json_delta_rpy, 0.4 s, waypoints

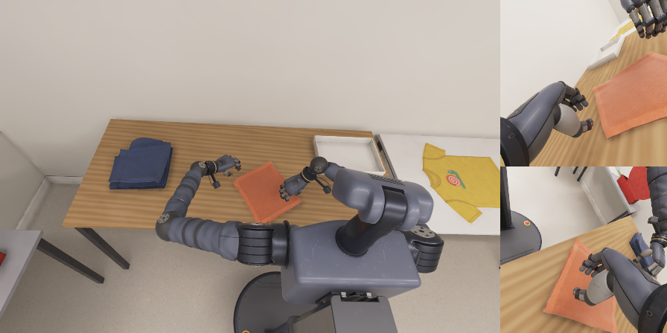R 428 23 122, 14 -6 -99, -44 89 -12, 36, tips 15 21 124, 21 72 126, 4 72 125, -12 73 121, -28 75 109. L 562 298 114, 25 -34 -91, -53 73 -42, 26, tips 15 -26 124, 21 -67 125, 4 -67 125, -12 -68 121, -27 -70 109. Base. Camera -177 284 1152, 60 -5 -80, 1 -100 7

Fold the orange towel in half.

{"right": {"position": {"x": 57.0, "y": -66.0, "z": 0.9}, "rotation": {"roll": 3.4, "pitch": 8.2, "yaw": 6.7}, "thumb": {"thumb_x": 0.1, "thumb_y": -0.2, "thumb_z": 0.0}, "index": {"index_x": 0.0, "index_y": -0.2, "index_z": -0.1}, "middle": {"middle_x": 0.0, "middle_y": -0.4, "middle_z": 0.0}, "ring": {"ring_x": 0.0, "ring_y": 0.1, "ring_z": 0.0}, "little": {"little_x": 0.1, "little_y": -0.5, "little_z": -0.1}}, "left": {"position": {"x": 0.1, "y": 0.4, "z": -0.2}, "thumb": {"thumb_x": 0.0, "thumb_y": 0.5, "thumb_z": 0.3}, "index": {"index_x": -0.1, "index_y": -0.4, "index_z": 0.0}, "middle": {"middle_x": 0.0, "middle_y": 0.1, "middle_z": 0.0}, "ring": {"ring_x": -0.3, "ring_y": 0.5, "ring_z": 0.2}, "little": {"little_x": 0.1, "little_y": -0.1, "little_z": 0.0}}}
